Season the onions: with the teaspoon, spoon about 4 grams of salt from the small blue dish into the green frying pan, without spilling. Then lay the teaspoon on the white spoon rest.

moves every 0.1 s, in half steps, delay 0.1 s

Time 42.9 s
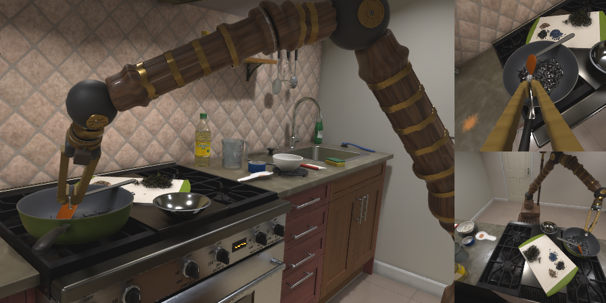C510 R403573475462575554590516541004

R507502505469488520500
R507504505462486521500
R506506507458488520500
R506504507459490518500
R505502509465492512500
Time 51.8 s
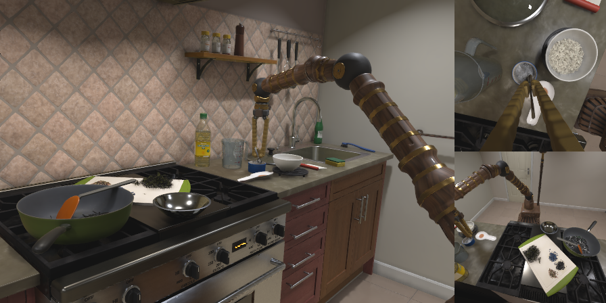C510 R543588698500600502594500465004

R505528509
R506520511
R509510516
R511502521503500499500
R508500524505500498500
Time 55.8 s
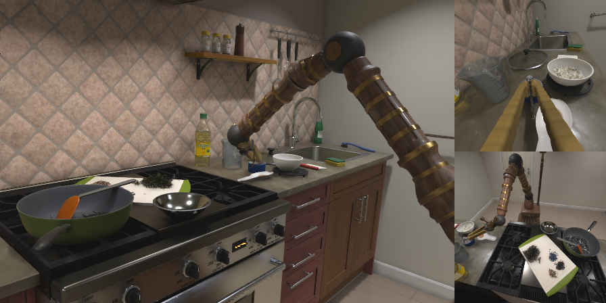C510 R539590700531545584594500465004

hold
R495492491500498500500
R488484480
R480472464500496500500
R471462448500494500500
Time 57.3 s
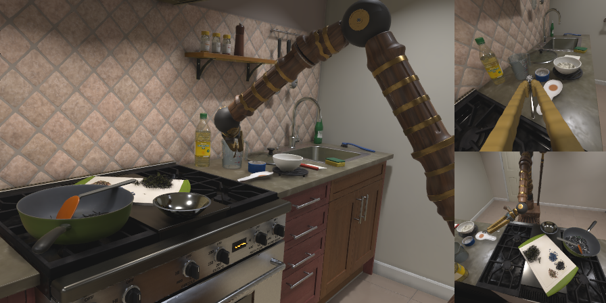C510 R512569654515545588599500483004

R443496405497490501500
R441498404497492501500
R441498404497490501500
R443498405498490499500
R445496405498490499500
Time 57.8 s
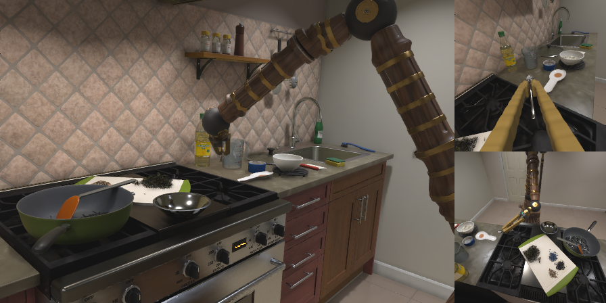C510 R497569628507546589600500492004

R443496405497490501500
R441496404497490501500
R441498404497490501500
R441498404498490499500
R443496405498490499500
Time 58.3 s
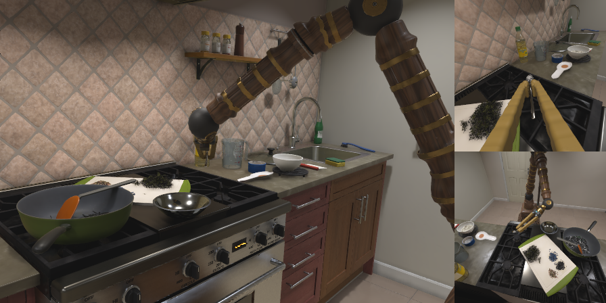C510 R481568602499547589600500501004

R443498405497490501500
R440498406497490501500
R440496406498488499500
R443496405498488499500
R443496405497490501500
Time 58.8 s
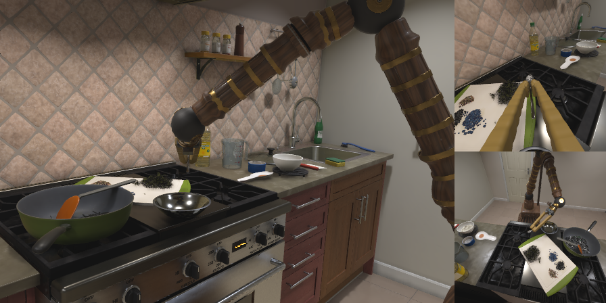C510 R466567576492547588600500510004

R443498405497490501500
R441498404500490500500
R441496404500488500500
R442496406498488499500
R442496406497490501500
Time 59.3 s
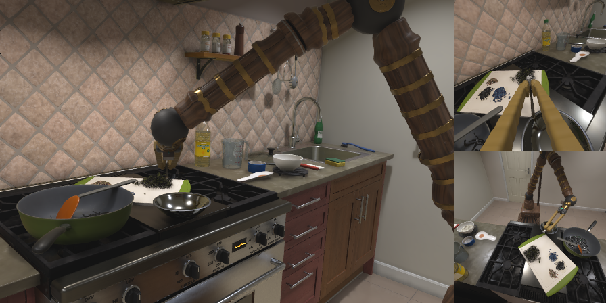C510 R452567553485548586598499518004

R441498404497490501500
R441498404499488502500
R440496406500488500500
R440498406498490499500
R441500404496490500500
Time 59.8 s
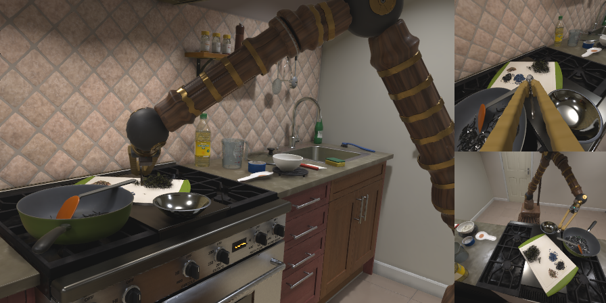C510 R434566524476549584596500528004

R441502404491488501500
R441506404485488500500
R441512404480488503500
R442518406473488502500
R441520408467488502500
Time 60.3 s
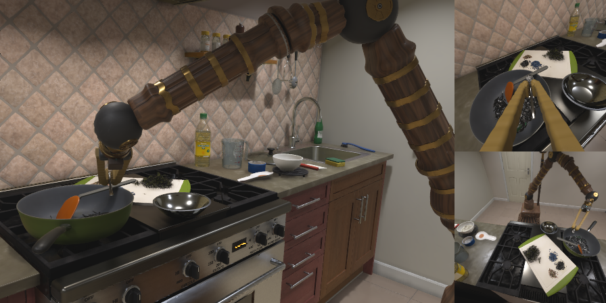C510 R419567498469556576593503536004

R447520417467490502500
R454518430471492502500
R468512451478494500500
R481506471487496499500
R492502488493498502500
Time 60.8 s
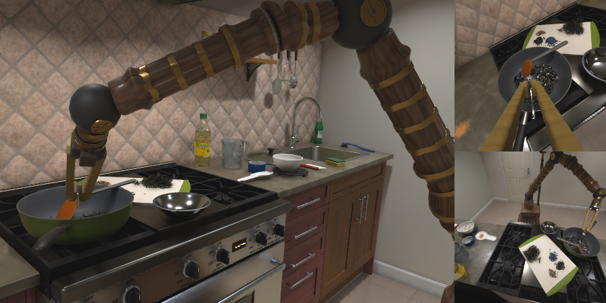C510 R406572478464573558591513540004

hold
hold
hold
hold
hold
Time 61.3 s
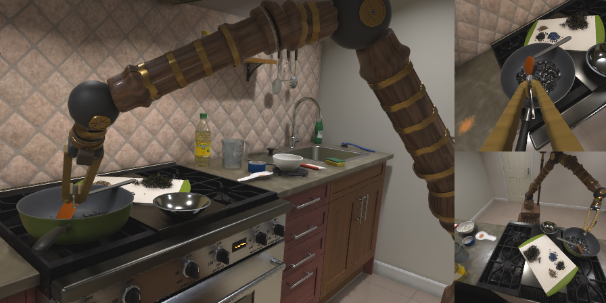C510 R405573476463574556590514541004

R501500503
hold
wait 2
R500500500497498501500
R502500501493496506500
R503500503485492511500
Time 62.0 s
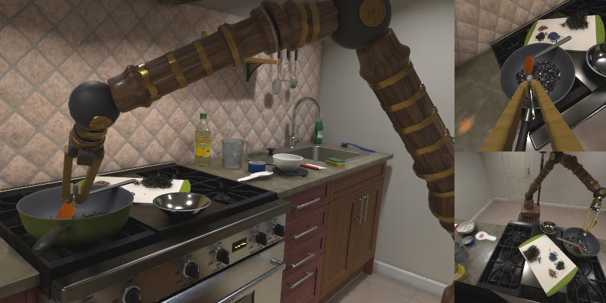C510 R405573477463575555590515541004

R505502504476490516500
R507506505467488519500
R507504505462486521500
R506504507460486521500
R506504507461488517500
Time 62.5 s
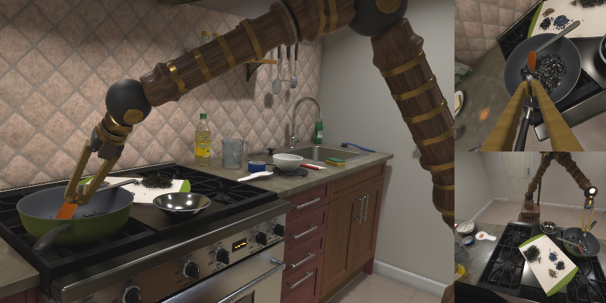C510 R406574478447578534582537543004

R506504507465492512500
R502502505473494509500
R502502505477496508500
R502502505480496507500
R503504503480496507500
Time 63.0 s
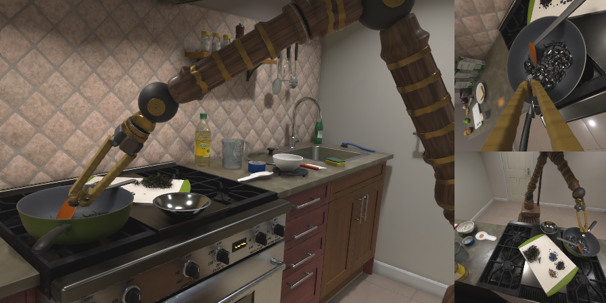C510 R407575479436577508574558534004

R501504503479498505500
R499502504479498505500
R500502504478498502500
R500502504477498504500
R500504504474498505500
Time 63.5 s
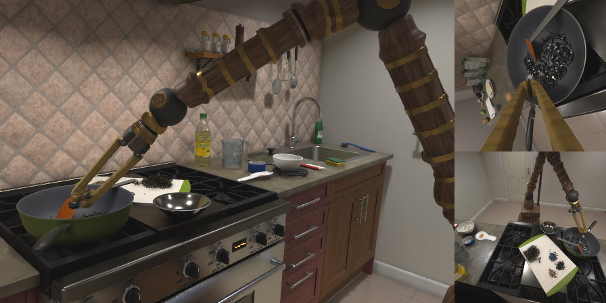C510 R407576480433574492571567524004

R500506506468498505500
R500506506463500502500
R497506507457500500500
R496508509454502497500
R494508509459504495500
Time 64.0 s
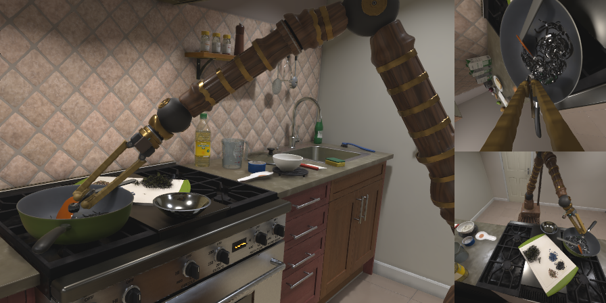C510 R407578482431567471569572503004

R495504507465504495500
R495504507476504495500
R497504503486502497500
hold
hold
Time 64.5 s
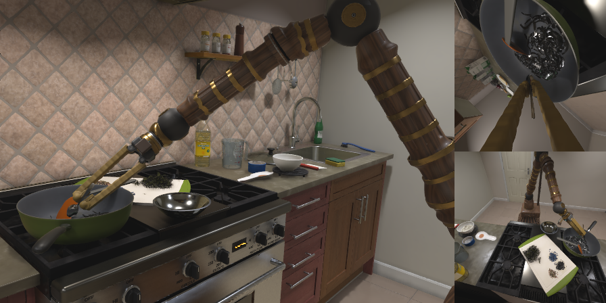C510 R406579484433560456572567481004

hold
hold
hold
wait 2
R503488499503498497500
R504474500509496495500
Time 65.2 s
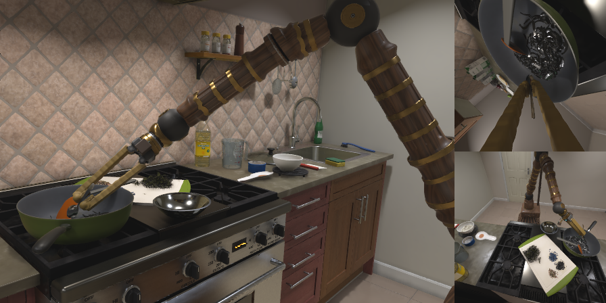C510 R406580484433560455572567481004

R506452502519494490500
R509434506529492486500
R517426517535494482500
R523428528539500483500
R532434545538504485500
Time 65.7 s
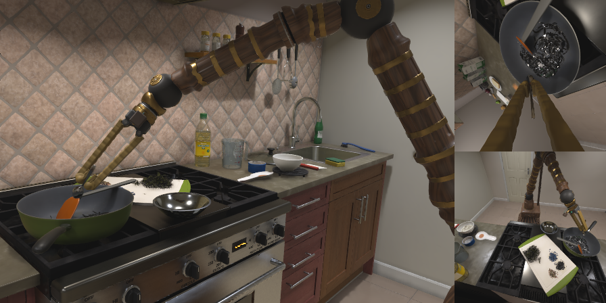C510 R409565486443576467580560500004

R546450563536508484500
R558468581532512485500
R563490591522512487500
R563506596516512487500
R564514594511512487500
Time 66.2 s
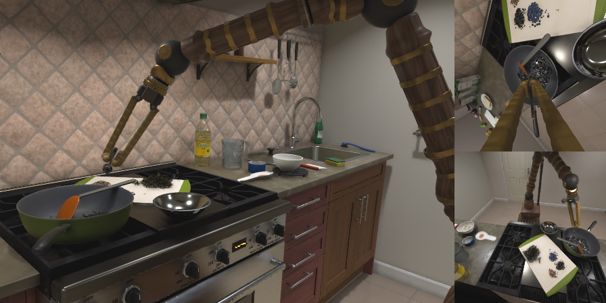C510 R422555506452587493587549507004

R566512595511512487500
R566512595511512487500
R564514594511512487500
R565514592511512487500
R565512592511512487500
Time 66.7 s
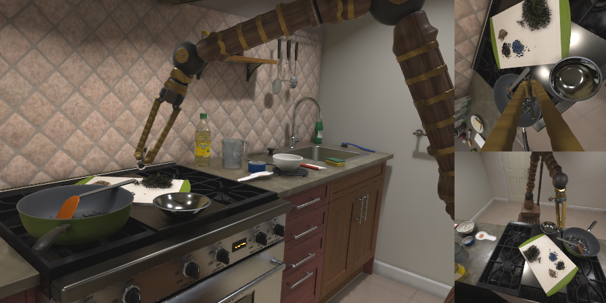C510 R438558529459591505591541502004

R565512592511512487500
R566514595511512487500
R567514593511514487500
R565512592511514487500
R565512592511514487500
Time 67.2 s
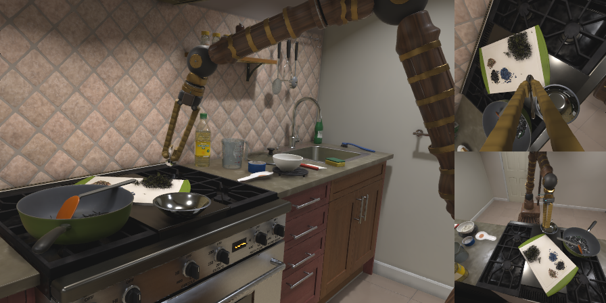C510 R455561554470594517595532495004

R566512595511514487500
R565512592511514487500
R565512592513512488500
R565514592514512486500
R565512592511514487500
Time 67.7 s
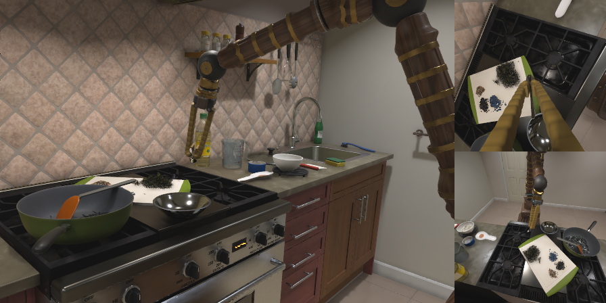C510 R473564581483594530596522486004

R565512592511514487500
R564512594511514487500
R564514594511514487500
R565514592511514487500
R567512593513514488500
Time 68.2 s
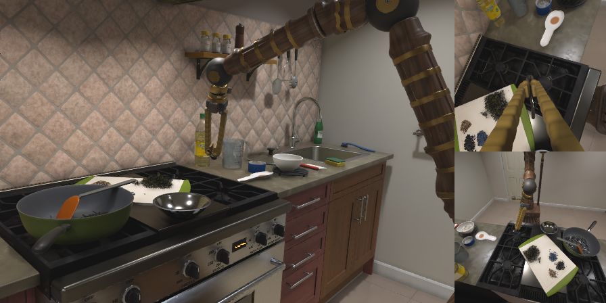C510 R490567607497592540596514475004

R565512592514514486500
R565514592514514486500
R565514592511514487500
R567512593511512487500
R565514592513512488500
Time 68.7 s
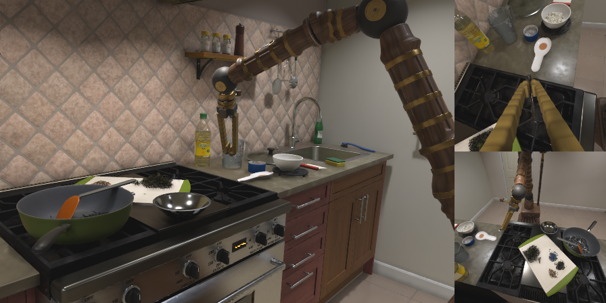C510 R506569629510587548594508466004

R565514592513514488500
R564512589513512488500
R566512590513512488500
R565514592513512488500
R563520591513512488500
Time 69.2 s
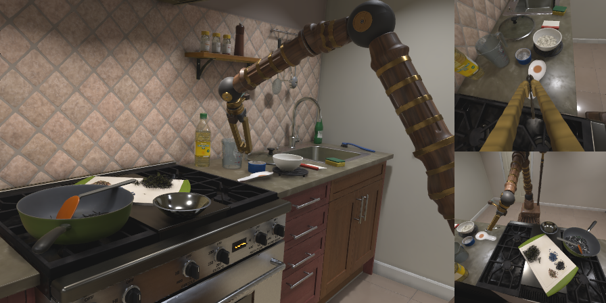C510 R525572656525579555589503455004

R559534585513512488500
R551554572513510490500
R539572554509506493500
R522578530506504496500
R510572513
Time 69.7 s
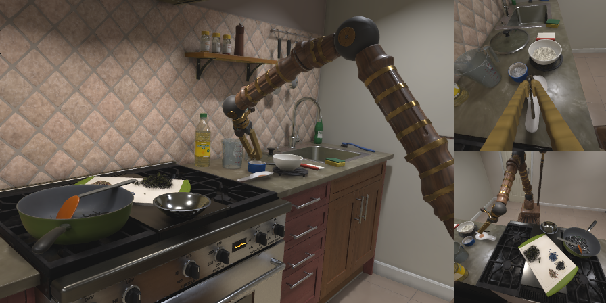C510 R538585676536572560585501447004

R503552503501500498500
R502530501
R500512500
hold
hold
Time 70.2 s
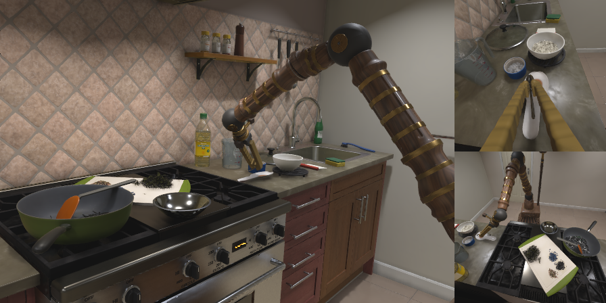C510 R538594677537571560585500447004

R500506500
R500516500
R499528497500502500500
R499532497
R498526499
R500516500
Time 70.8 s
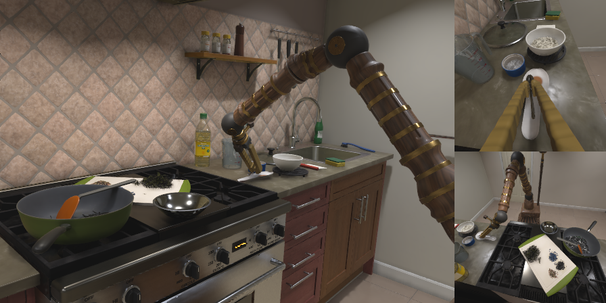C510 R538600676538571560584500446004

hold
hold
hold
R500500500
R500500500500502500510
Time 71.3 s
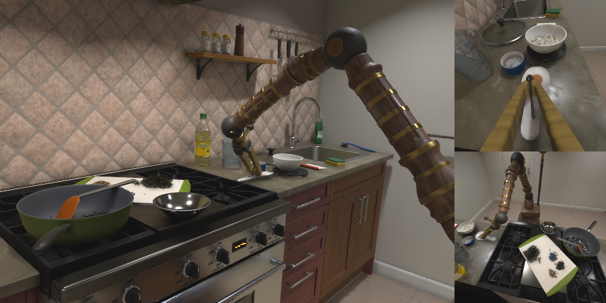C510 R538602676538571560584500446004

R500500500500502500507
hold
hold
hold
hold
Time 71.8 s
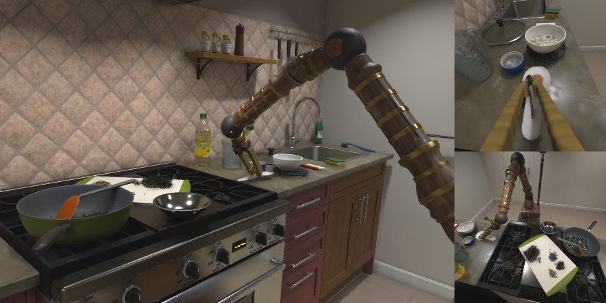C510 R538602676538571559584500446013

R500498500
R499488497
R497474497
R495452491
R491434484500500500537
R482418469
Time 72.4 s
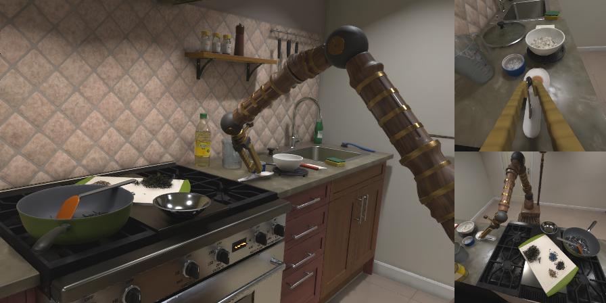C510 R538597676538571559584500446013

R473414459
R472418457
R476434463
R482452474
R491472486
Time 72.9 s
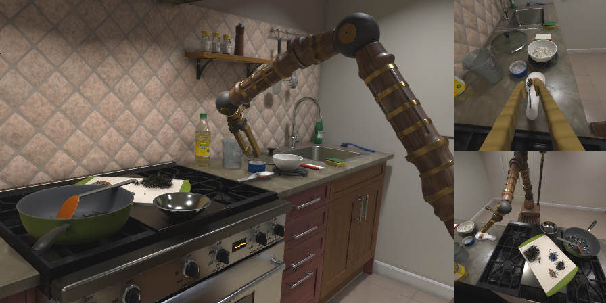C510 R531576666538571560584501446028

R497486492
hold
hold
hold
hold
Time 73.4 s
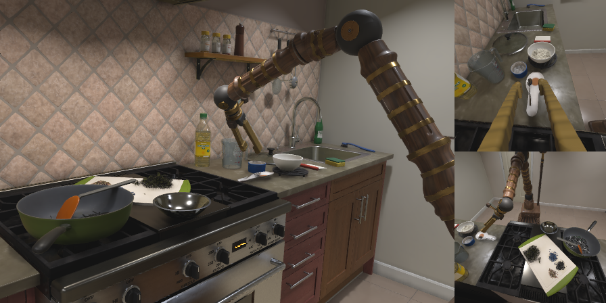C510 R530572664538571559584500446050

hold
hold
hold
hold
hold
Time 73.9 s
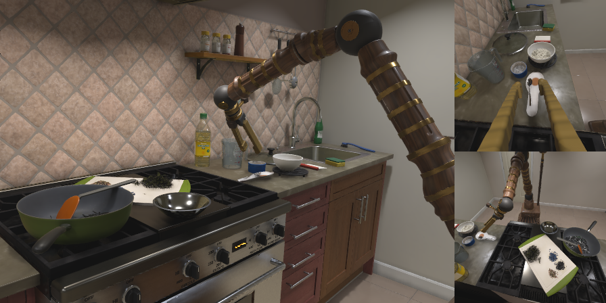C510 R530572664538571559584500446050

done
